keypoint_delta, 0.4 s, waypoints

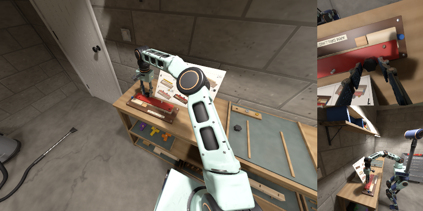R -84 519 578, 0 100 0, -89 0 45, 47. Base. Camera 608, 0 75 66, 100 0 0

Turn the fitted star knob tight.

R499500500488500533515500467 B500500500
